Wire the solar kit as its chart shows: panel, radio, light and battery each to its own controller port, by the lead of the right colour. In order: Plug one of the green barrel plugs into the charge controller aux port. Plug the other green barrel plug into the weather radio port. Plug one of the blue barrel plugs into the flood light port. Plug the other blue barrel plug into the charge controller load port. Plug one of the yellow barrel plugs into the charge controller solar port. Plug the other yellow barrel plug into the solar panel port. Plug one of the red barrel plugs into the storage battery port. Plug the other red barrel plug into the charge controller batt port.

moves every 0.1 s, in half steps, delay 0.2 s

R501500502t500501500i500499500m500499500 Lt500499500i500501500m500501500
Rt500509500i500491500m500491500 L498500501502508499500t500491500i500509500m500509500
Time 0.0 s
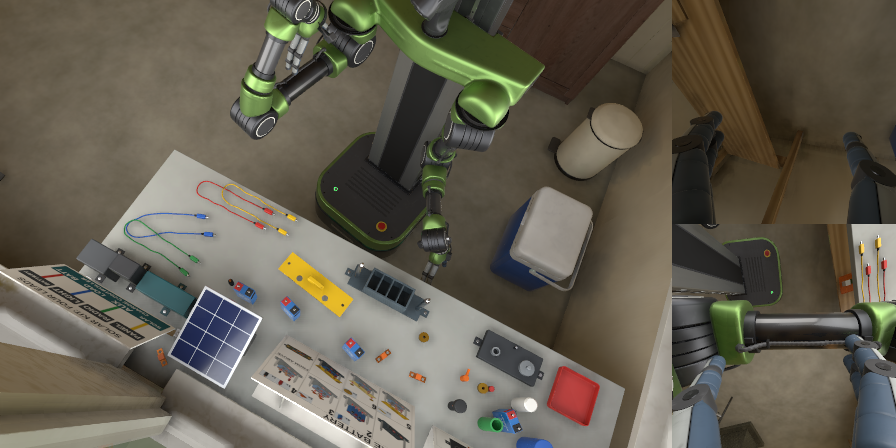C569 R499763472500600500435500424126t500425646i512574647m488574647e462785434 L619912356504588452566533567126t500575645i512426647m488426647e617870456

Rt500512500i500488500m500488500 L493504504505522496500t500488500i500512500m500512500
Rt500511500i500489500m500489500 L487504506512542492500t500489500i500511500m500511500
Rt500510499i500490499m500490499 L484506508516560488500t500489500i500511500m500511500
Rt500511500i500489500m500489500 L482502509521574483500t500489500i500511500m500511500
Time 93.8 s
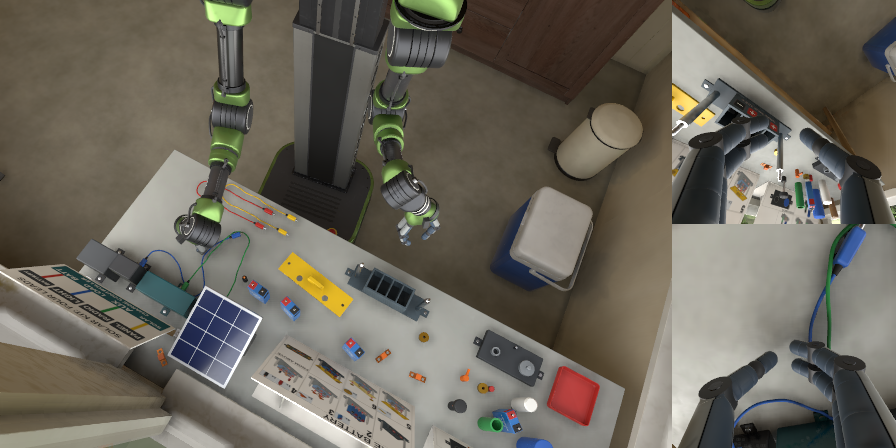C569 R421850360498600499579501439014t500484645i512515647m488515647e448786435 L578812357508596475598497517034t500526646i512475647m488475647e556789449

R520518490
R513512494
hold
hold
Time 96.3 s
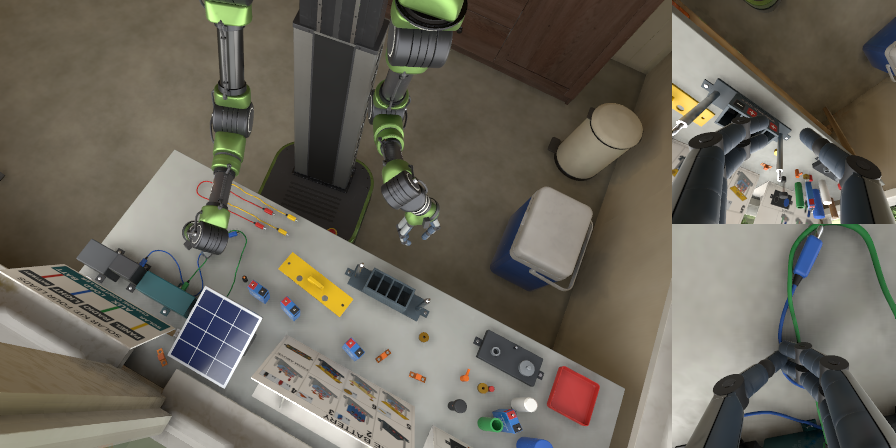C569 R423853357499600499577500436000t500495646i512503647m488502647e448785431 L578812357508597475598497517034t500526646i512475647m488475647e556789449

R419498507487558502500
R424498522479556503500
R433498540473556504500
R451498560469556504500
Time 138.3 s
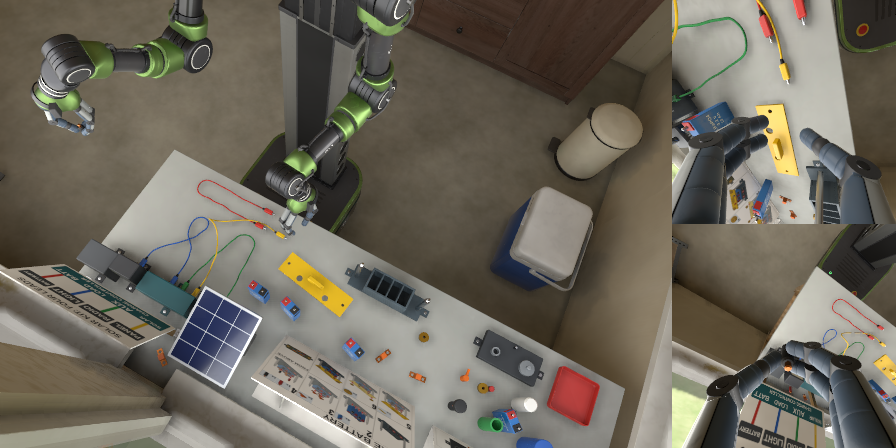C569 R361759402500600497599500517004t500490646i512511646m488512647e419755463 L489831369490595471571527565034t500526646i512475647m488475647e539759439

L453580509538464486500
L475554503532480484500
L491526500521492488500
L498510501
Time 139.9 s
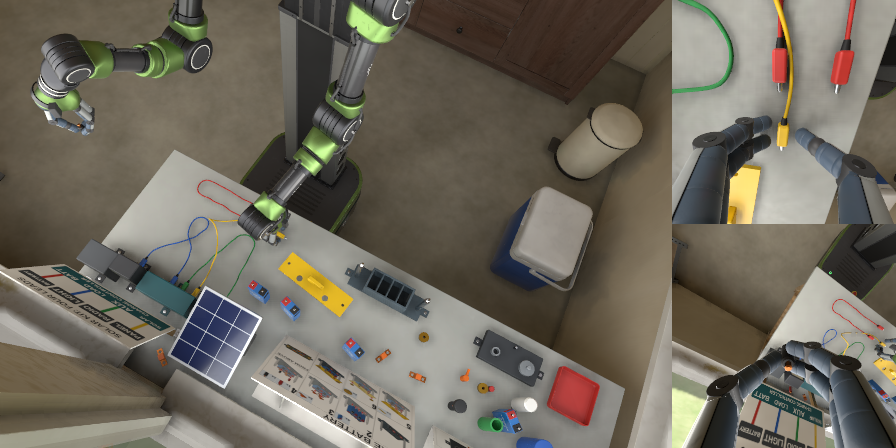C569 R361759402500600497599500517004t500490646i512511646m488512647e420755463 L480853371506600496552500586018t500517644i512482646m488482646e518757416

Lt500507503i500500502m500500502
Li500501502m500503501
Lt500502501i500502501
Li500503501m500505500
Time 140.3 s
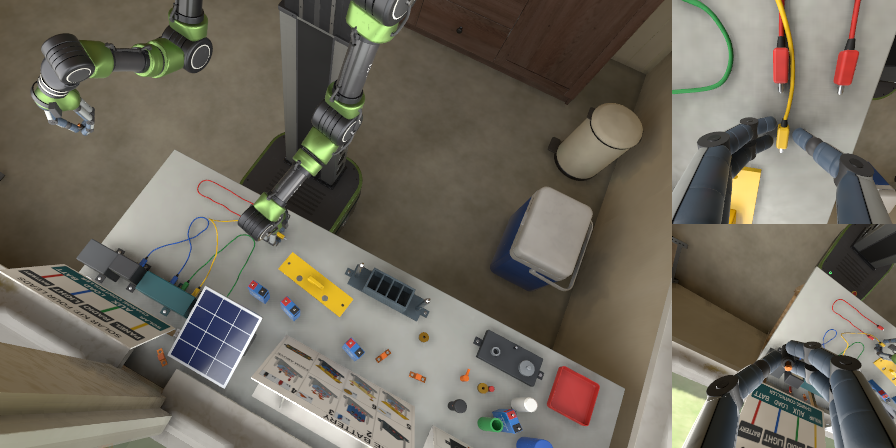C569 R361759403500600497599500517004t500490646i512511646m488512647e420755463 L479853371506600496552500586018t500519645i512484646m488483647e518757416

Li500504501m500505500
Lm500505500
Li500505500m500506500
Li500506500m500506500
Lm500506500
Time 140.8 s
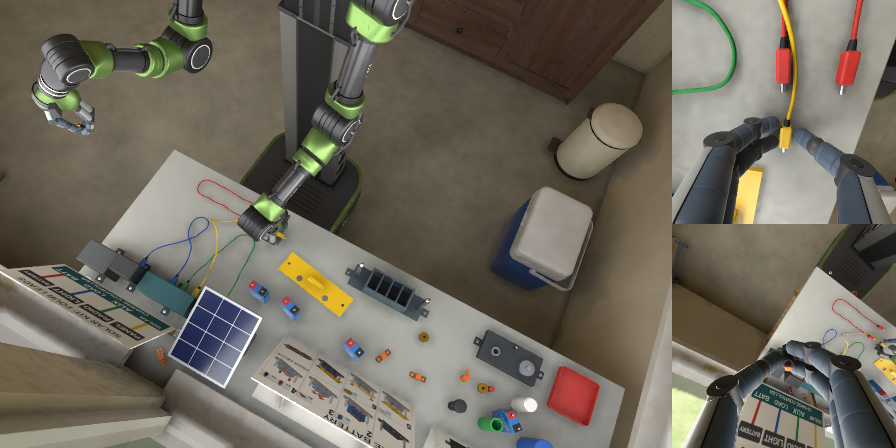C569 R361759403500600497599500517004t500490646i512511646m488512647e420755463 L479853371505600496551501586015t500520646i512487647m488489647e518757416

Li500505500m500502500
Li500505500m500500499
Lt500495499i500503499m500505498
Lt500486495i500509496m500513495
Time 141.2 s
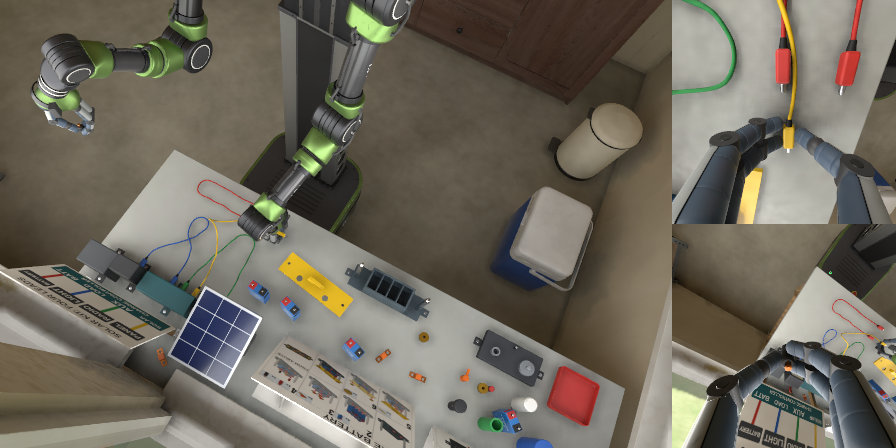C569 R361759403500600497599500517004t500490646i512511646m488512647e420755463 L479853371505600496551501586011t500520646i512492647m488493647e518757416

Lt500477489i500515492m500519491
Lt500475488i500517491m500520490
Lm500520489
Li500517491
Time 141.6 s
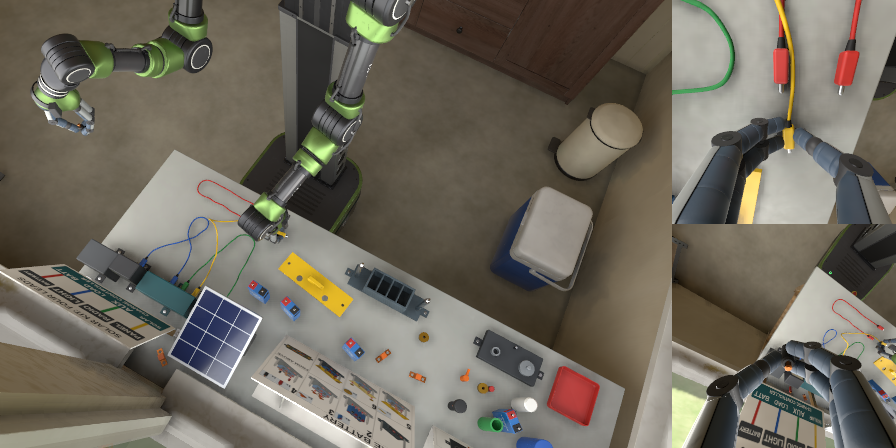C569 R361759403500600497599500517004t500490646i512511646m488512647e420755463 L479853371505600496552500586006t500517644i512493646m488494647e518757416

hold
hold
L502482504494508501500
L500460504487518504500
L496438502476540505500t500480491i500515493m500518491
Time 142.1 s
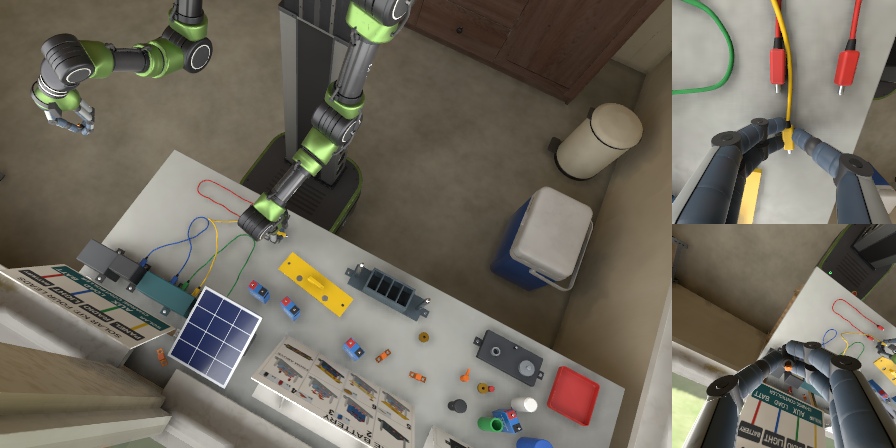C569 R361759403500600497599500517004t500490646i512511646m488512647e420755463 L479853371505600496552501585006t500517644i512494645m488495647e519758416

L492428502467560505500t500485494i500511495m500515493
L482426495464576500500t500482492i500513494m500516492
L472430489466584490500t500480491i500515493m500518491
L460442477470586479500t500477489i500517491m500520489
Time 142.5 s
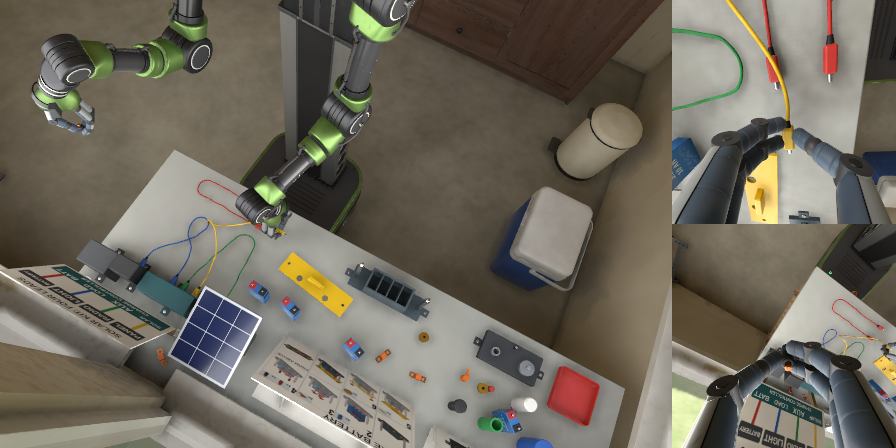C569 R361759403500600497599500517004t500490646i512511646m488512647e420755463 L478842371499598480574514566006t500517644i512493646m488494647e527759426

L450454471474584470500
L438466464480580459500t500480491i500515493m500518491
L431474458482576449500t500479490i500516492m500519490
L422480454479570439500t500478489i500517491m500520489
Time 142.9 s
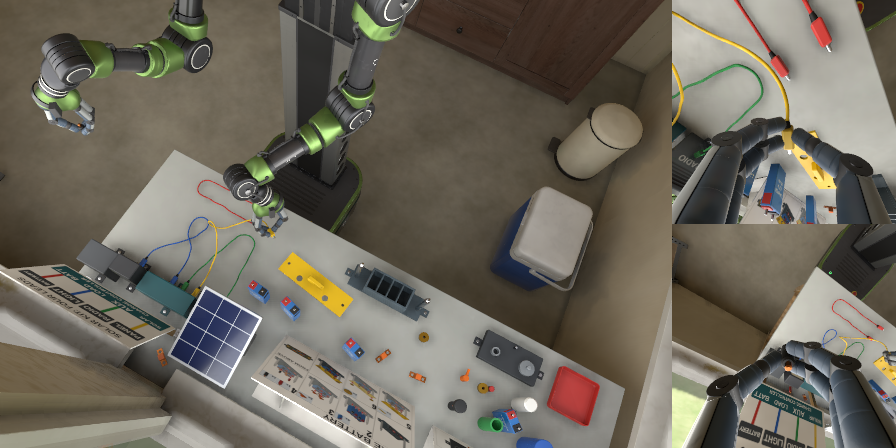C569 R361759403500600497599500517004t500490646i512511646m488512647e420755463 L470834366500594465597508522006t500516644i512493646m488494647e524759426

L419482453475566436500
L422482454471568450500
L428484457470572466500
L437486462473570482500
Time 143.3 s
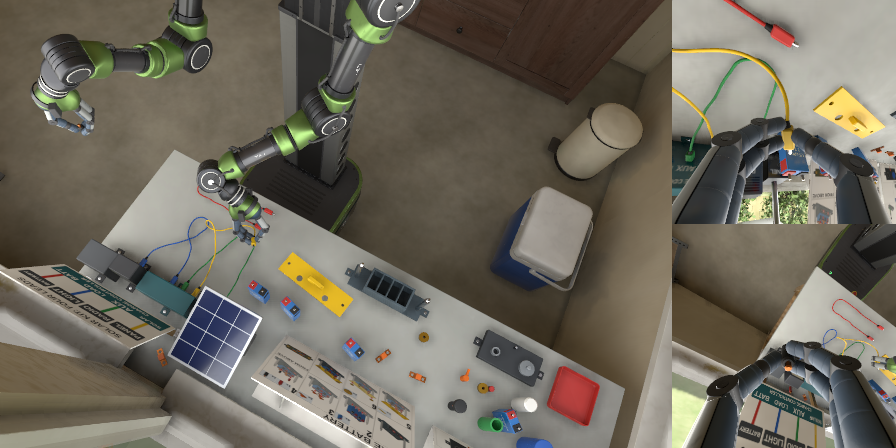C569 R361759402500600497599500517004t500490646i512511646m488512647e420755463 L458831358514586451596476484006t500516644i512493646m488494647e507756420

L445488465476562492500
L453488467485542496500
L458490469491522500500
L470492479t500480491i500515492m500518490
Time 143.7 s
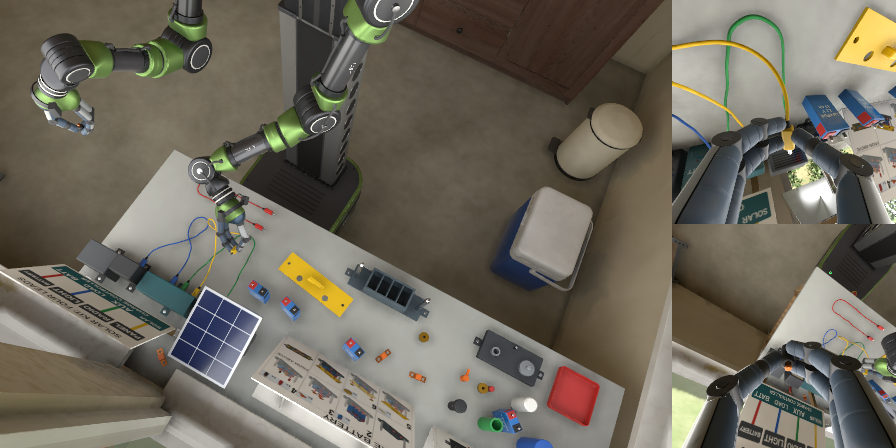C569 R361759403500600497599500517004t500490646i512511646m488512647e420755463 L448829351502578437582463457006t500516644i512493646m488494647e505755421

Lt500485494i500512495m500515493
L496498497
hold
hold
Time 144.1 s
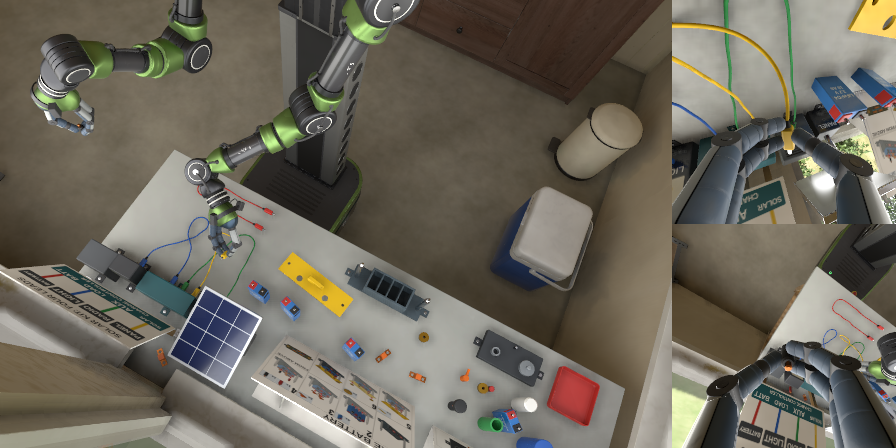C569 R361759402500600497599500517004t500490646i512511646m488512647e420755463 L443828348499577436581463454006t500516644i512493646m488494647e503754420

hold
hold
hold
L503498501
hold
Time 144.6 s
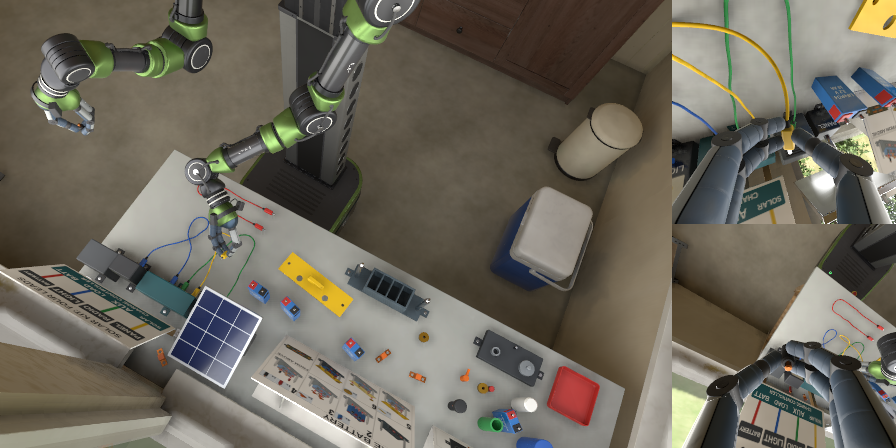C569 R361759403500600497599500517004t500490646i512511646m488512647e420755463 L444828348499577436581463454006t500516644i512493646m488494647e503754420

hold
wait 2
R503500501
R503502501
R503508501e499508498 Le503510501
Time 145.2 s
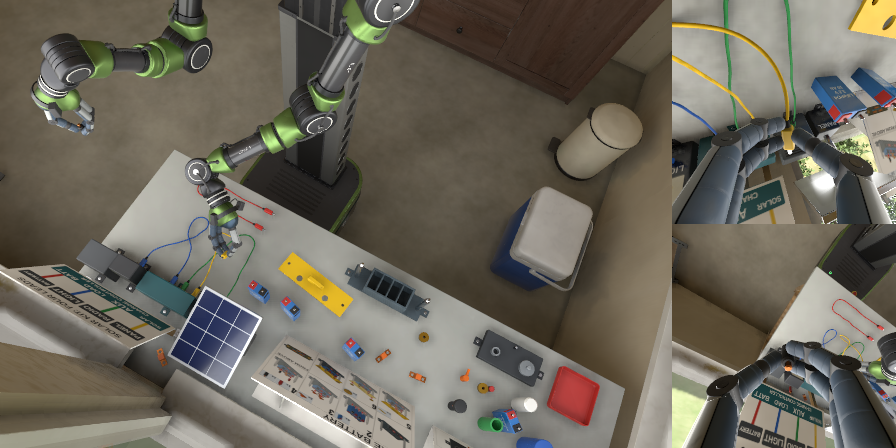C569 R361759403500600497599500517004t500490646i512511646m488512647e420755463 L444828348499577436581463454006t500516644i512493646m488494647e503754420

R503512501e499514498 L503498501e507518501
R503516501e498520496 Le511526504
R503520501e498524496 Le511528504
R503524501e499526498 L503498501e511532504
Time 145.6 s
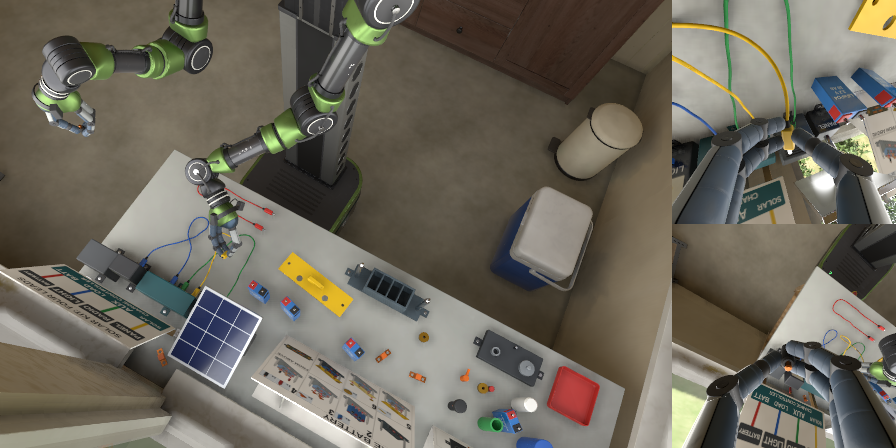C569 R361761403500600497599500517004t500490646i512511646m488512647e420757463 L444828348499577436581463454006t500516644i512493646m488494647e504757420

R503530501e499530498 Le511536504
R503532501e499534498 Le511540504
R504536503e499538498 Le512544505
R502540504e499542498 Le513546505
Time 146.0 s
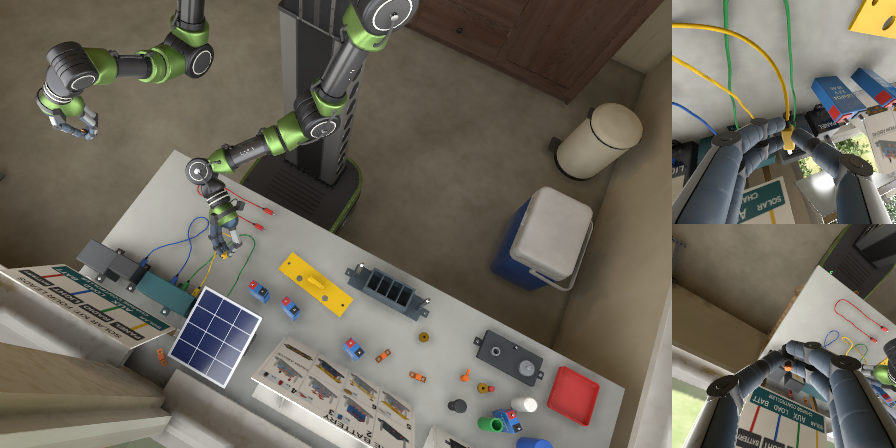C569 R361766403500600497599500517004t500490646i512511646m488512647e420761463 L444828348499577436581463454006t500516644i512493646m488494647e506762421

R501544502e499546498 Le512550505
R503548501e499548498 Le511552504
R503550501e499550498 Le511554504
R503552501e499552498 Le508556503
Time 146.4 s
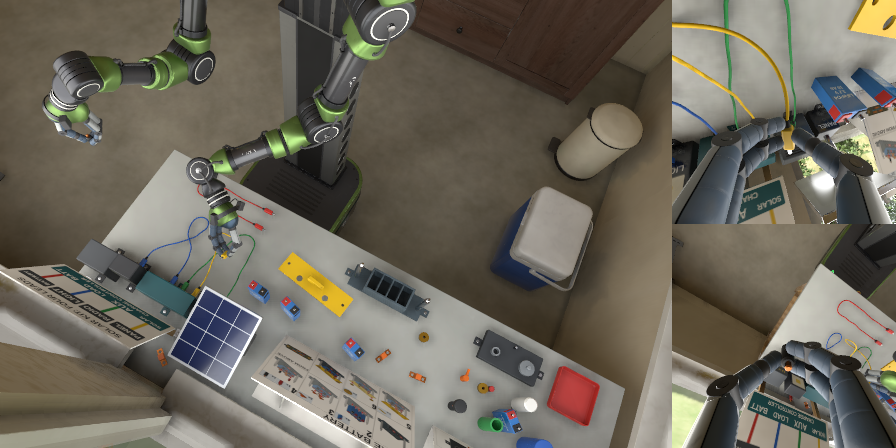C569 R361773403500600497599500517004t500490646i512511646m488512647e420769463 L444828348499577436581463454006t500516644i512493646m488494647e508770422

R503554501e499554498 Le508556503
R503556501e500554500 L503498501e505556502
R503556501e501554502 Le505556502
R503558501e501554502 Le503554501
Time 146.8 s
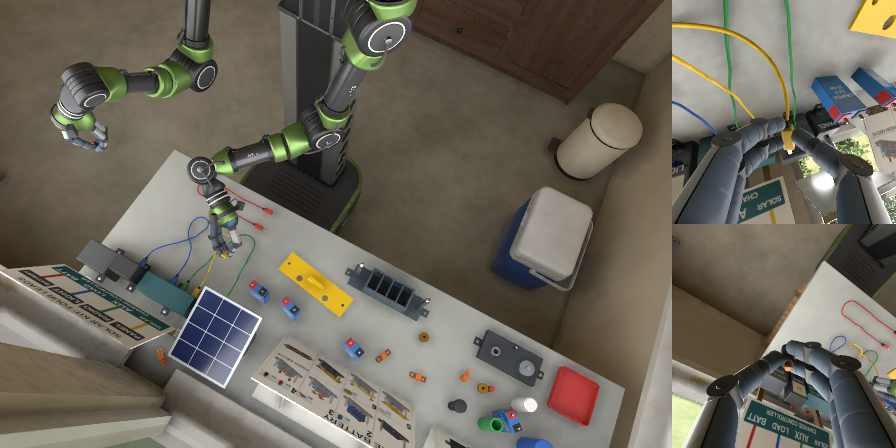C569 R361782403500600497599500517004t500490646i512511646m488512647e420778464 L444828348499577436581463454006t500516644i512493646m488494647e510779423

R503560501e501554502 Le502554499
R503558501e501554502 Le500554500
R501554502e500554500 Le497554499
R501552502e499554498 Le497554499
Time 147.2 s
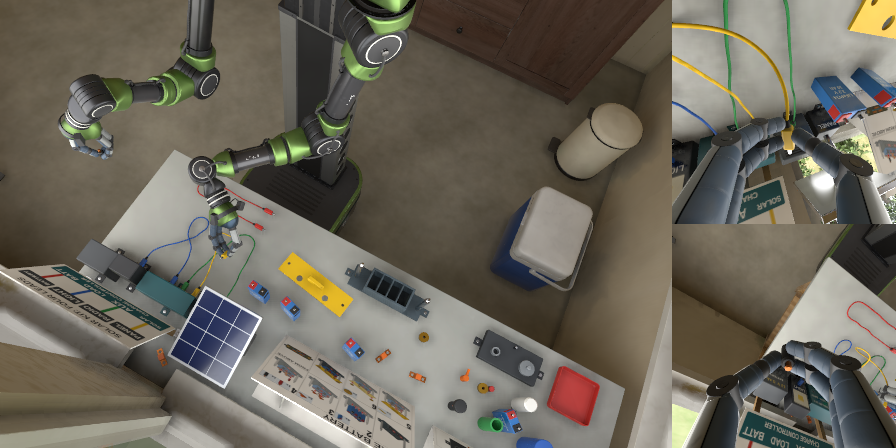C569 R361792403500600497599500517004t500490646i512511646m488512647e420786464 L444828348499577436581463454006t500516644i512493646m488494647e511788423

R501552502e499554498 Le496554497
R503552501e499554498 Le495554498
R503552501e499554498 Le494554496
R503552501e499554498 Le492554497
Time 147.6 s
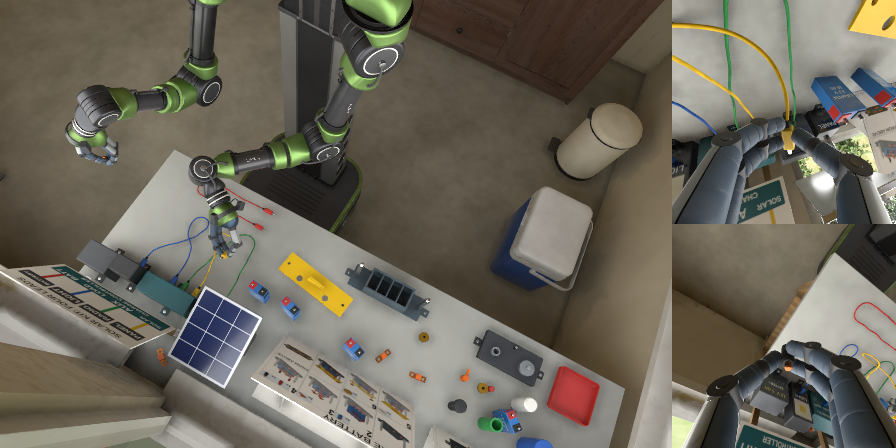C569 R361801403500600497599500517004t500490646i512511646m488512647e420795464 L444828348499577436581463454006t500516644i512493646m488494647e510797423

R503552501e499554498 Le491552495
R503552501e499554498 Le489552496
R503550501e498554496 Le489552496
R503546501e497554495 Le488552495
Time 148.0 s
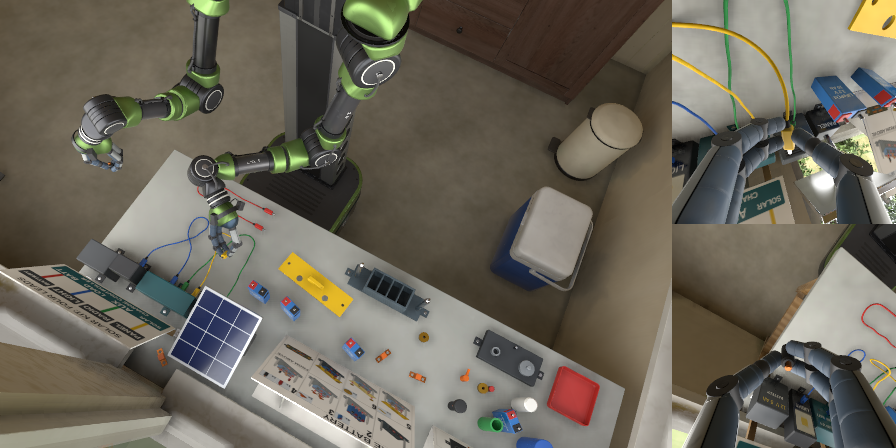C569 R361810403500600497599500517004t500490646i512511646m488512647e420804464 L444828348499577436581463454006t500516644i512493646m488494647e509806423

R501542502e495552494 Le487552495
R501540502e496548495 Le487546495
R501536502e498542496 Le488540495
R503532501e499534498 L503500501e489532496
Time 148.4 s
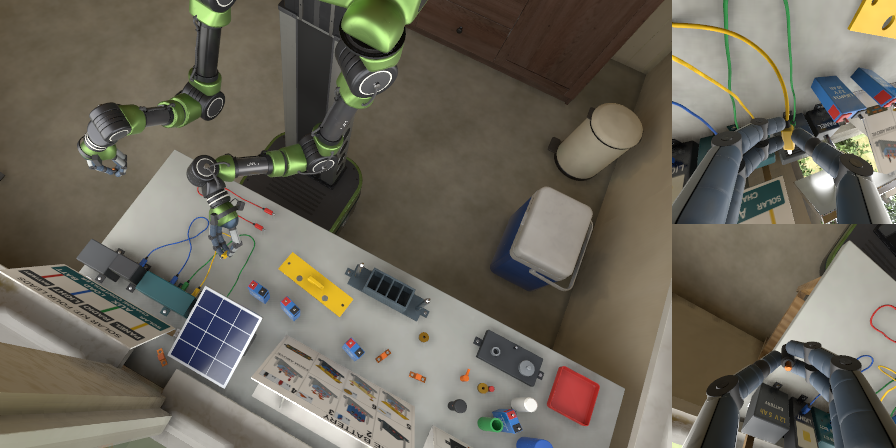C569 R361818403500600497599500517004t500490646i512511646m488512647e420813463 L444828348499577436581463454006t500516644i512493646m488494647e508814422

R503528501e499530498 Le491528495
R503524501e499526498 Le492522497
R503520501e499520498
R503516501e499516498
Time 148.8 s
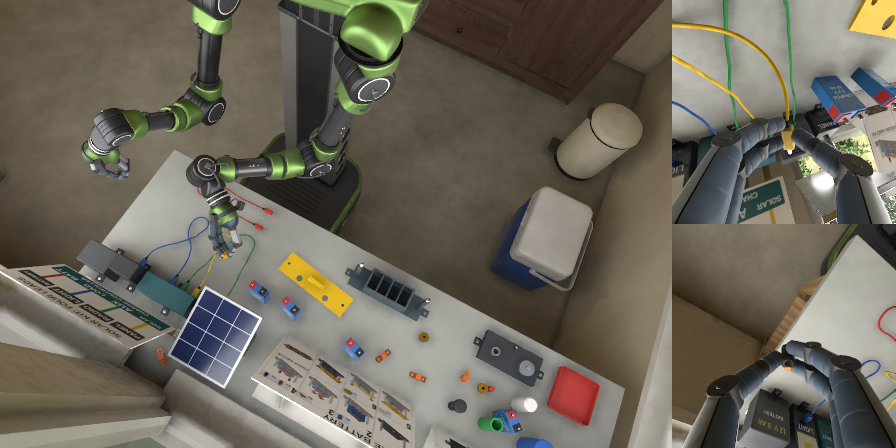C569 R361823403500600497599500517004t500490646i512511646m488512647e419818463 L444828348499577436581463454006t500516644i512493646m488494647e506819421

R503510501e500512500 L500500500
R503506501
hold
hold
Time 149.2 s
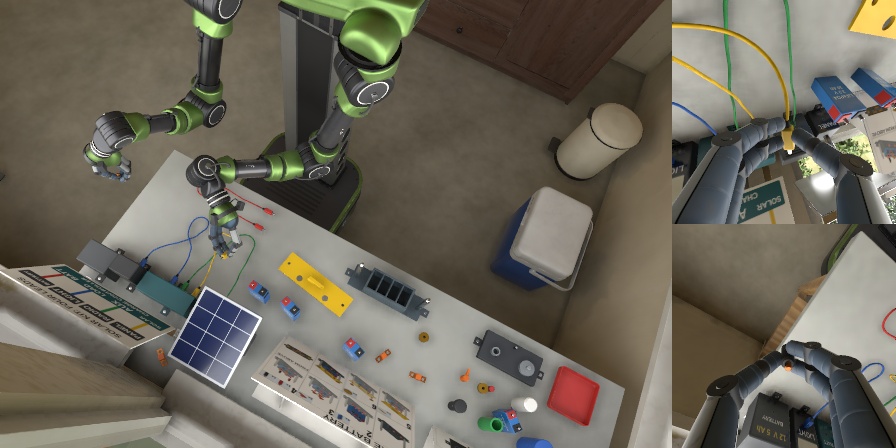C569 R361825403500600497599500517004t500490646i512511646m488512647e419821463 L444828348499577436581463454006t500516644i512493646m488494647e505821421

L502500499
L500504482499496494500
L499510461499490485500
L495518436498482474500
L493526417499478467500
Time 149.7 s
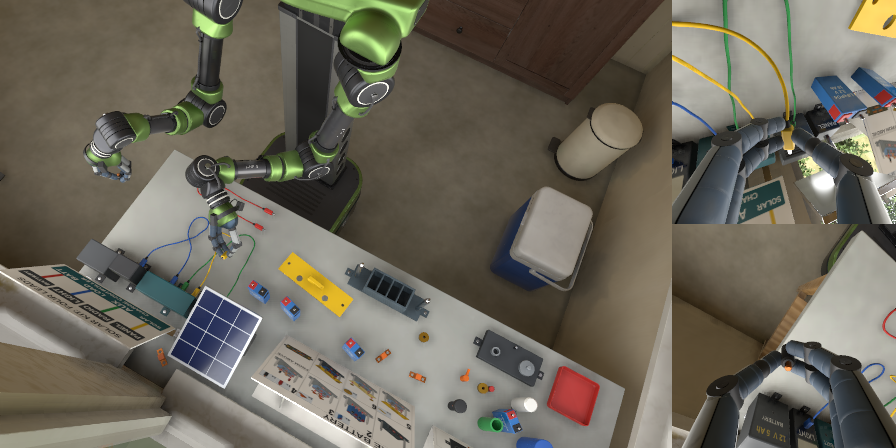C569 R361825403500600497599500517004t500490646i512511646m488512647e420821463 L444828347501577436581462455006t500516644i512493646m488494647e503821420

L494528405499474462500
L498530401499474462500t500484493i500513493m500516492
L512530403503478465500t500481492i500515493m500518491
L530530407506484472500t500479491i500517492m500520490
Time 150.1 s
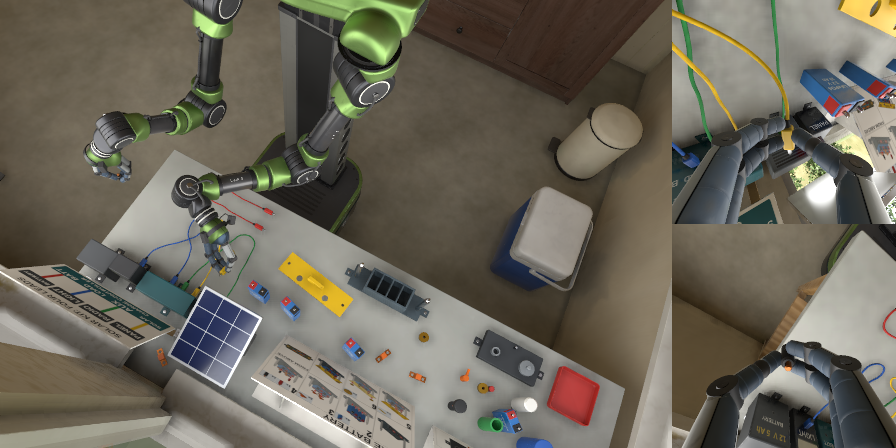C569 R361825403500600497599500517004t500490646i512511646m488512647e420821463 L443832333524574437577447466006t500516644i512493646m488494647e491814410

L553530418512490479500t500478490i500518491m500521489
L567530432517496485500
L570532443522500487500
L567532454527500487500t500483493i500513494m500516492
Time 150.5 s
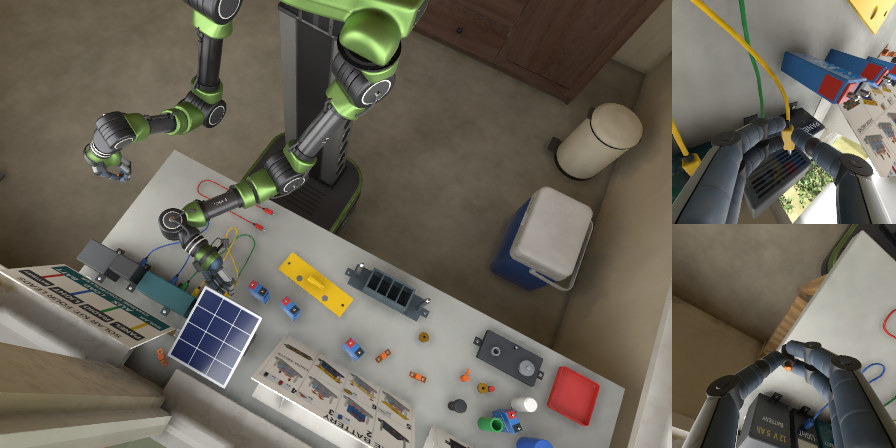C569 R361825403500600497599500517004t500490646i512511646m488512647e420821463 L447837320540571443571436471006t500516644i512493646m488494647e486808403

L558530463531500485500t500485494i500512494m500515492
L548528470532500484500
L538522477528500484500m500515493
L528518484524502486500
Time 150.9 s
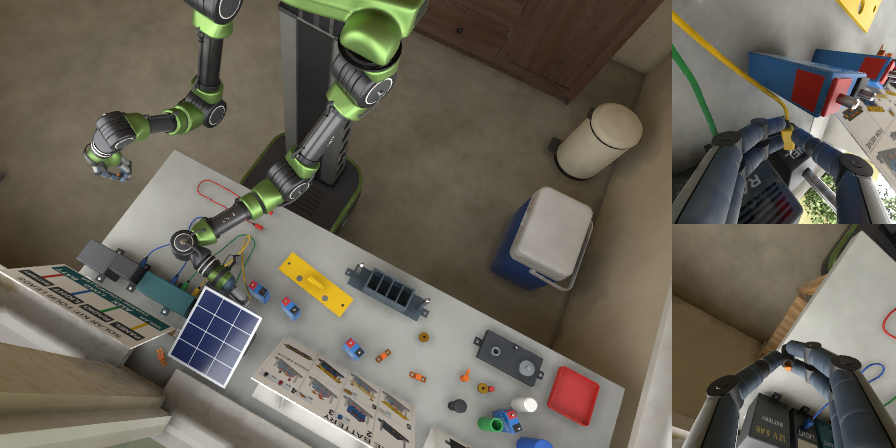C569 R361825403500600497599500517004t500490646i512511646m488512647e420821463 L458843311547576455566436460006t500516644i512493646m488494647e488807396

L518508491516502492500
hold
hold
L503500501
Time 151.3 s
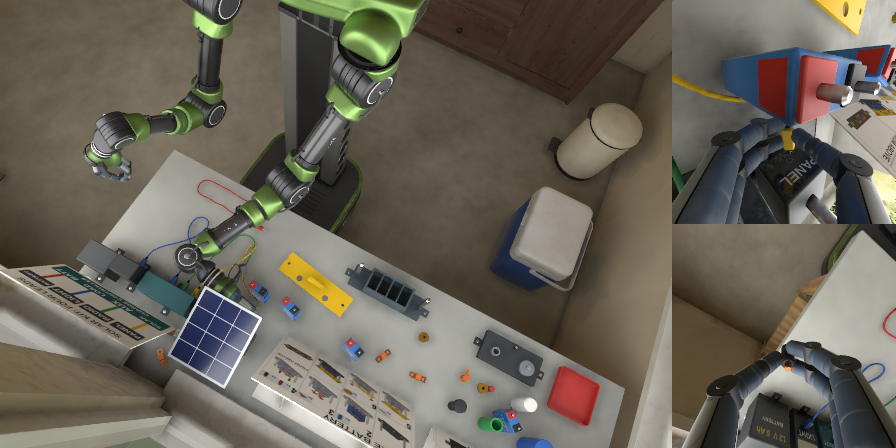C569 R361825403500600497599500517004t500490646i512511646m488512647e420821463 L463846308553578465561437452006t500516644i512493646m488494647e488805393

hold
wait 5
L500498496501504497500
L498498492503506496500
L497498488505508496500
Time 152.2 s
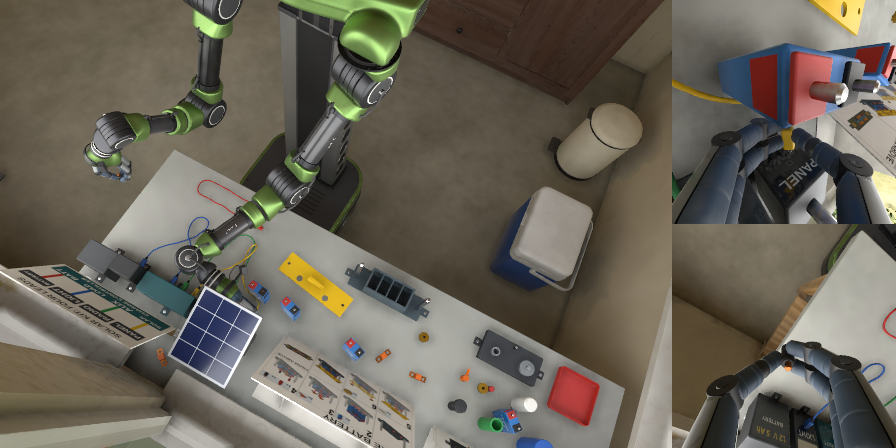C569 R361825403500600497599500517004t500490646i512511646m488512647e420821463 L463846308553578465560437451006t500516644i512493646m488494647e488805393

L495498489505506497500
L494498487
L494498487
L494496487500502500500
